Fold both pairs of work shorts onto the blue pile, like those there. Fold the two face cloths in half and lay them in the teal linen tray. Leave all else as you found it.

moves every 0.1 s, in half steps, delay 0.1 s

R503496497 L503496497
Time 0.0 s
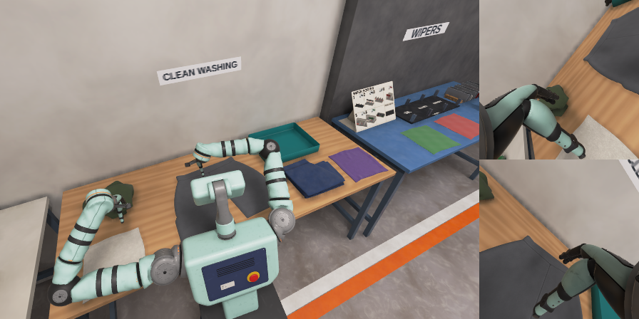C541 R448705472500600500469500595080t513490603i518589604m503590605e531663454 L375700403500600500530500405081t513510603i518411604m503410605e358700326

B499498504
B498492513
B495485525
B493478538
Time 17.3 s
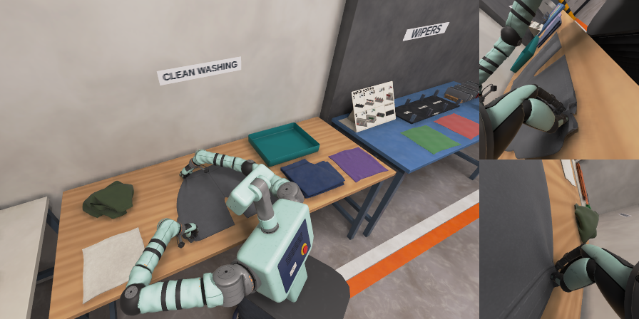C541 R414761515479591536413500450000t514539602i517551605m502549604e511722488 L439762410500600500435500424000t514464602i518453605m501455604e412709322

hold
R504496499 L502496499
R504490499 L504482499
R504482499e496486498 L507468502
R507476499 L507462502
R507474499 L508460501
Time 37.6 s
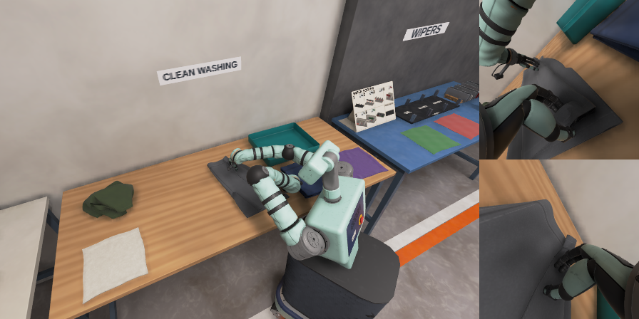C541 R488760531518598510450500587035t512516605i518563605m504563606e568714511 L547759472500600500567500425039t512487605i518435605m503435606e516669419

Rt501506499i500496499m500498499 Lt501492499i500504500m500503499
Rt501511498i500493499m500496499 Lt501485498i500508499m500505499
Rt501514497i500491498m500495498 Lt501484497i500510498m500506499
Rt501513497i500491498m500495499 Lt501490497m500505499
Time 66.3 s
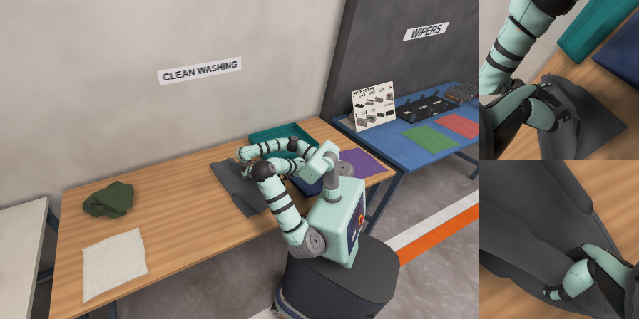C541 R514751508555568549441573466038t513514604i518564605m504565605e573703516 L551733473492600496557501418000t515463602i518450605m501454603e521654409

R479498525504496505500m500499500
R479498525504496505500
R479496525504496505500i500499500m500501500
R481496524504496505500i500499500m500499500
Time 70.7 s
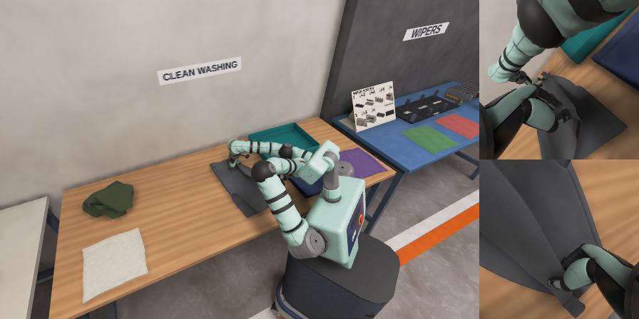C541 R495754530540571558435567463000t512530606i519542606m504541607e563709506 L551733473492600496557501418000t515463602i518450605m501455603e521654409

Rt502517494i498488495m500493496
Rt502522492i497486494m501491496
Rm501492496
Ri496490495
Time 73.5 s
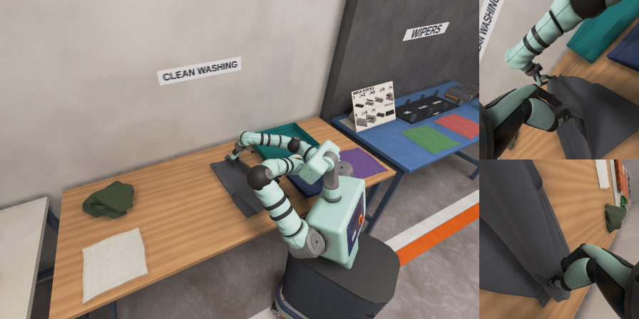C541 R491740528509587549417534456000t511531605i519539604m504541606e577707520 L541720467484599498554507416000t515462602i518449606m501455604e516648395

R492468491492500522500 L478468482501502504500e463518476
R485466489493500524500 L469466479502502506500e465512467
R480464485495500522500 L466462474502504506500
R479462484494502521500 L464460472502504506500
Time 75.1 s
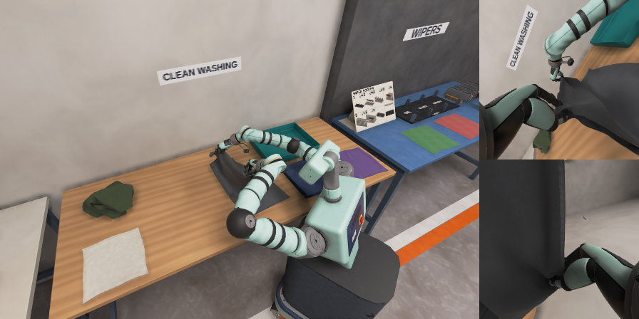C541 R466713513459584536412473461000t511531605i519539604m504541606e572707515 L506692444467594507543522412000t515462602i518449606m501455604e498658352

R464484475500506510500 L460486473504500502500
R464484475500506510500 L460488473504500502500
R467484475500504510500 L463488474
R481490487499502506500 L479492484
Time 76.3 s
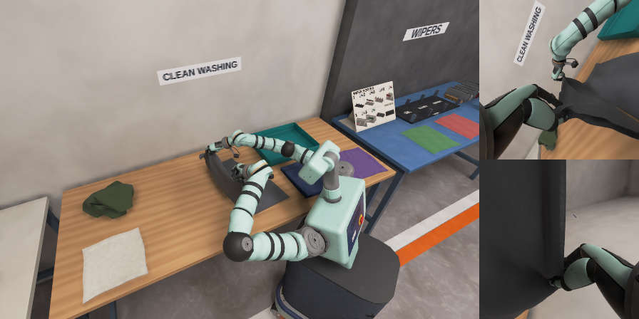C541 R455710507454580538413465466000t511531605i519539604m504541606e565705508 L494690437466593510542525413000t515462602i518449606m501455604e497664342

R503496500
hold
hold
hold
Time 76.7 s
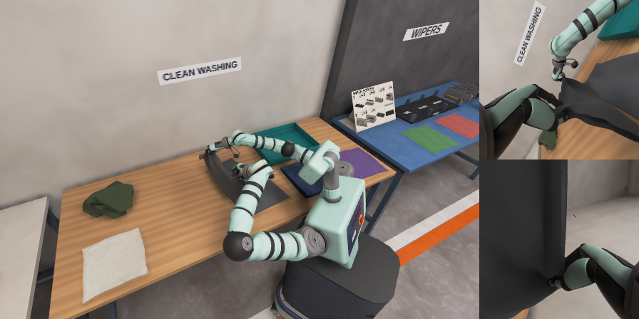C541 R455710507454580538413465466000t511531605i519539604m504541606e565705508 L494690437466593510542525413000t515462602i518449606m501455604e497664342

hold
hold
hold
hold
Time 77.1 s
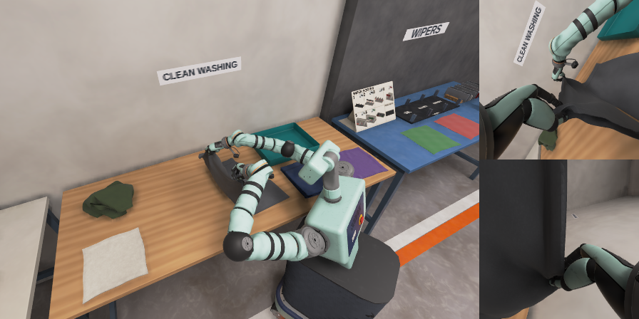C541 R455710507453580538413465466000t511531605i519539604m504541606e565705508 L494690437466593510542525413000t515462602i518449606m501455604e497664342

hold
hold
hold
hold
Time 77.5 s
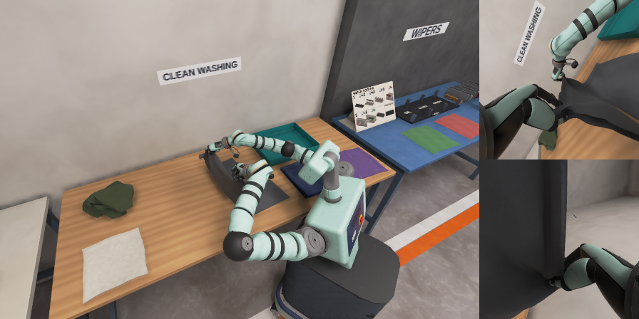C541 R455710507454580538413465466000t511531605i519539604m504541606e565705508 L494690437466593510542525413000t515462602i518449606m501455604e497664342

hold
hold
hold
hold
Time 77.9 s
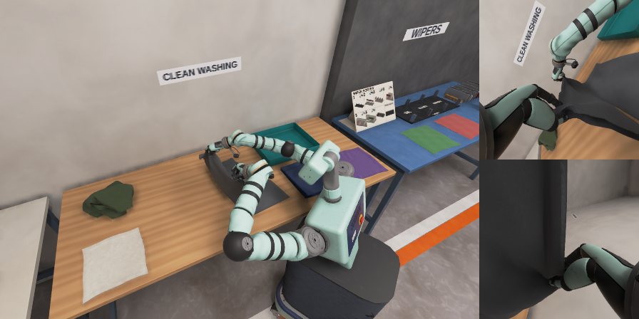C541 R455710507454580538413465466000t511531605i519539604m504541606e565705508 L494690437466593510542525413000t515462602i518449606m501455604e497664342

hold
hold
hold
hold
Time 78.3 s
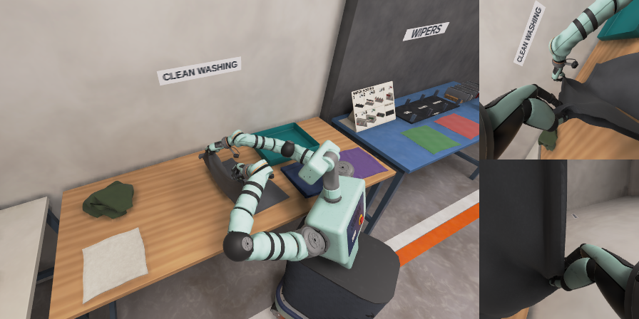C541 R455710507454580538413465466000t511531605i519539604m504541606e565705508 L494690437466593510542525413000t515462602i518449606m501455604e497664342

hold
hold
hold
Le485518510
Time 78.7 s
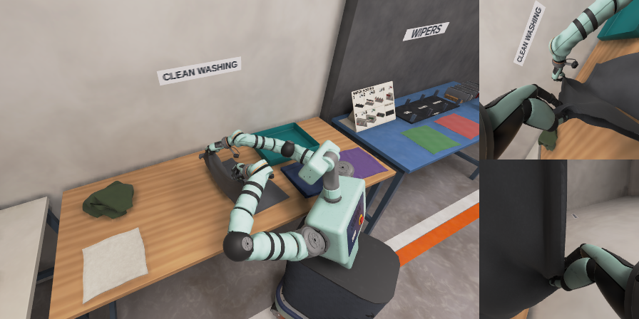C541 R455710507454580538413465466000t511531605i519539604m504541606e565705508 L494690437466593510542525413000t515462602i518449606m501455604e497664342

Re500494500 Le473536517
Le468542524
Le468544527
Le468546527
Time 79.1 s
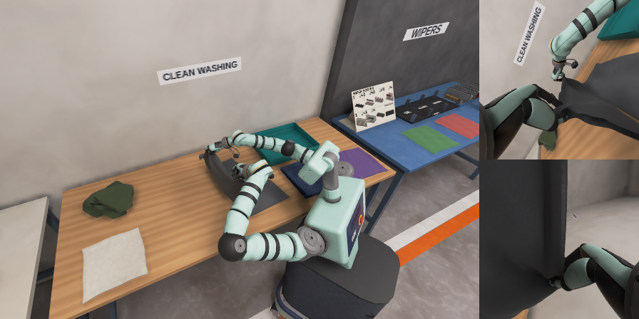C541 R455710507453580538413465466000t511531605i519539604m504541606e565704508 L494690437466593510542525413000t515462602i518449606m501455604e491672346

Le467552535
Le469552538
Le472554544
Le475558549
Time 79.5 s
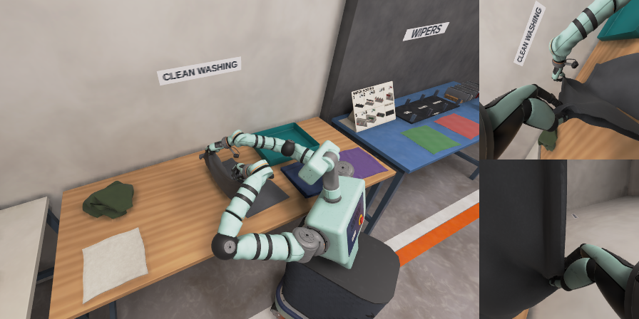C541 R455710507453580538413465466000t511531605i519539604m504541606e565704508 L494689437466593510542525413000t515462602i518449606m501455604e486680351

R507502502 L507502502e480552548
R518512506497498500500 L514516507497500503500e488532536
R526520510494496499500 L521526513494500502500e494514528
R527522511494496499500 L524528517494498502500
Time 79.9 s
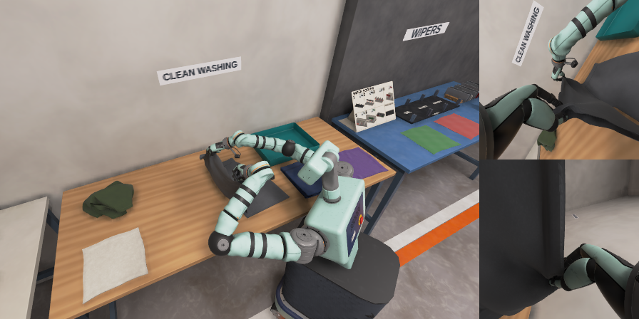C541 R457713508453581535413465466000t511531605i519539604m504541606e568707512 L496694439465593508542523412000t515462602i518449606m501456603e482690361

R529522513494496499500 L526530515494498502500
R527526511494496499500 L524532514494498499500
R529526513494494499500 L526530515494498499500t503468478m503509495
R535526518493494498500 L535530520496500501500
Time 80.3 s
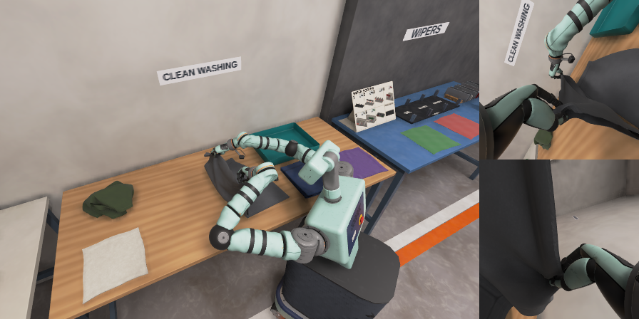C541 R463719511452583531414464464000t511531605i519539604m504541606e573712517 L501701442465593504543520412000t516462602i518449606m502456603e482689366

R542526523493494498500 L546530524494500502500
R545528523493492498500 L549530525494498502500
R545528523493492498500 L550528526496498501500e510494559
R543526524492494499500 L549528525496498501500m501510494
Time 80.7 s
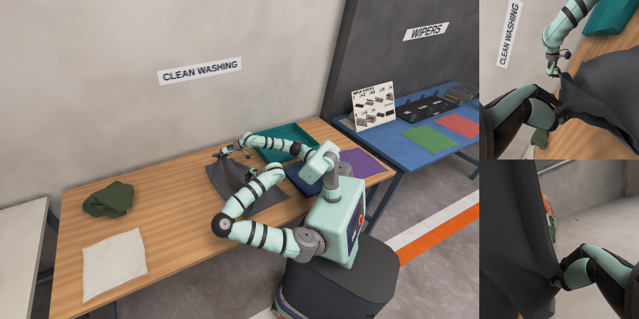C541 R471726516452584524415463462000t511531605i519539604m504541606e580716522 L509708447463593500544517412000t516462602i518449606m503456604e483686374

R542528523492494499500 L546532524493500501500
R541528521493492498500 L545532523493500501500
R538532521492492496500 L543532521496498501500m503509495
R536532519490492498500 L542532520496498501500
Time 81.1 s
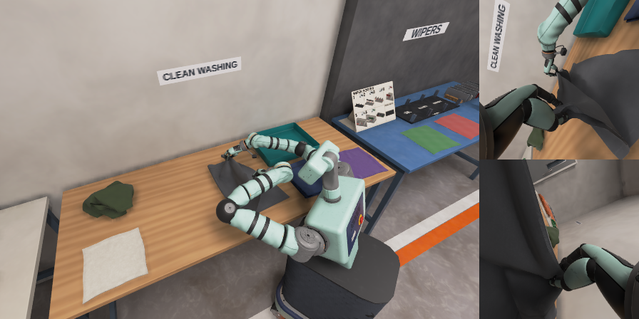C541 R480733521452586517417462460000t511531605i519539604m504541606e589721527 L519716453462592495545513412000t516462602i518449606m502457603e487682387

R538532521492492499500 L541534521494500502500
R536532519492492499500 L541534521494500502500e520510553
R534530519492494499500 L539532519496498501500e522514552
R531530516492494496500 L537534516496498501500
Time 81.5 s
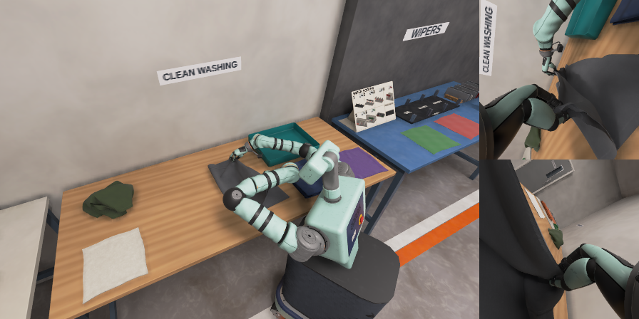C541 R488741525452587508419460457000t511531605i519539604m504541606e597726529 L528724458461591490545510411000t518462602i519449606m507456604e493680399

R530528514492492496500 L535534515496498501500
R527526514492492499500 L534534516496498501500
R526526512492494499500 L534534516493498501500
R526526512492494496500 L534532516
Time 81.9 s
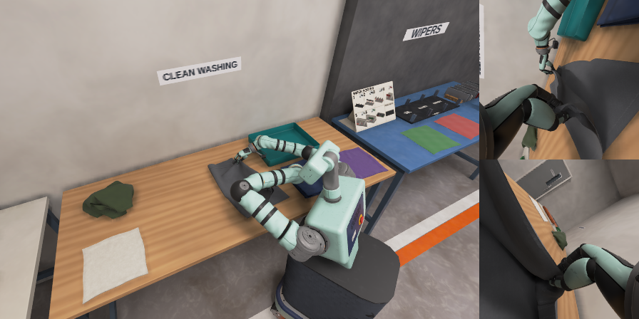C541 R494748529453588499421458456000t511531605i519539604m504541606e602731530 L535732462460590485547507412000t518462602i519449606m507456604e500681410

R524524514492494496500 L533532515496500501500
R516514507495496497500 L531532513496498501500e525528537
R511510504497496497500 L530530514496498501500
R508506501497498497500 L529530513497498500500
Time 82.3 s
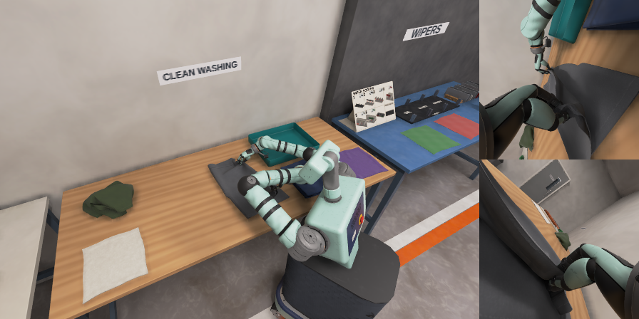C541 R498753532456589493422457455000t511531605i519539604m504541606e605734529 L542740466459589481548503413000t518462602i519449606m507456604e507683419

R508506501496498498500 L529530513497498500500
R510506502496498498500 L529530513494500499500
R510506502 L530532514496500501500
R507504502497498497500 L530532514498500501500
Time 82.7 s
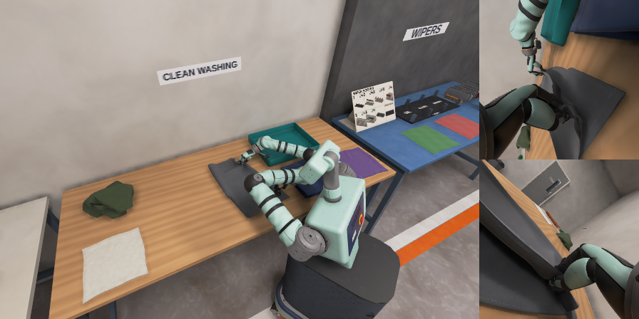C541 R500755533457590490422457455000t511531605i519539604m504541606e605735529 L549748470459588477549500413000t518462602i519449606m507456604e514687426

R506502501496498498500 L531532513500500503500e526540525
R504500499496498498500 L531534513498500504500e526552525
L527528511e521552519
R502498499 L515514506
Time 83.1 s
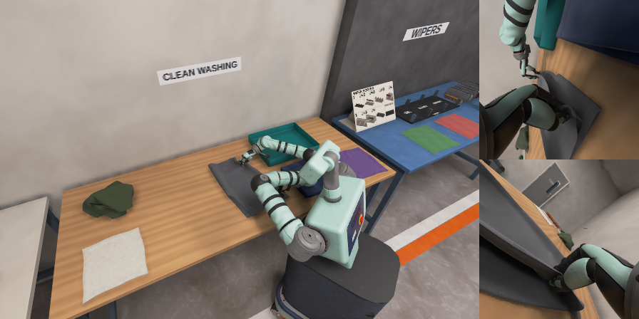C541 R501756533459590487422457455000t511531605i519539604m504541606e605736529 L555756474457586475550500413000t518462602i519449606m507456604e521695432

hold
hold
hold
hold
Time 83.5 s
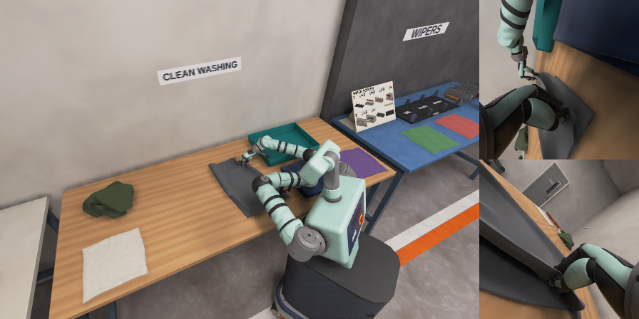C541 R501757533459590487422457455000t511531605i519539604m504541606e605735529 L556757474457587475549500413000t518462602i519449606m507456604e522698433

hold
R501494494 L500496497
hold
R500496497
L500498497
hold
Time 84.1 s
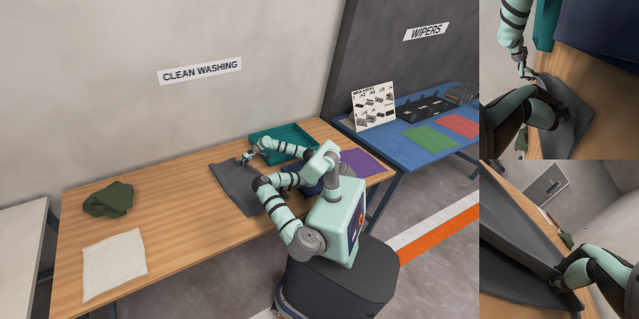C541 R501757533459590487422457455000t511531605i519539604m504541606e605735529 L556757474457587475549500413000t518462602i519449606m507456604e522698433

hold
R500496497 Lt501469479i497528485
R499496498t503516495i498493497m500494497 Lt500477486i498523489m498506496e500496500
R500494500t502505497i499504500m500503498 Lt496498498i499507497m497497500
R500494500t502504499i499504501m500502499 L503496497t495508502i499502499m498495501
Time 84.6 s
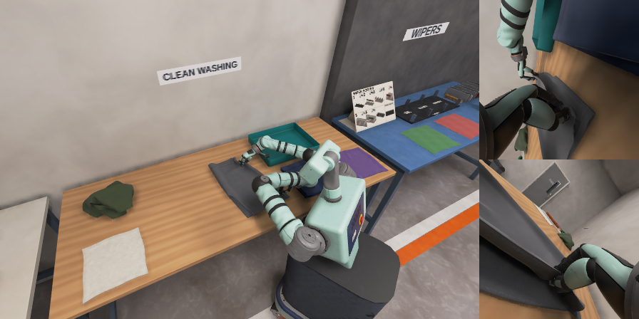C541 R501757533459590487422457455000t511531605i519539604m503541606e605735529 L556757474457587475549500413000t518462602i518449606m506456604e522697433

R500494500t502498499i499511500m501508499 Lt495516503i500495500m498488502
R499494498t503502500i500510501m500504500 Lt496512502i500498500m499492502
R497494500t503496499i499513498m500508500 L502496499t498512501i500493500m499490501
Rt501491500i500513499m500510500 Lt500511500i500490500m500490500e494516499
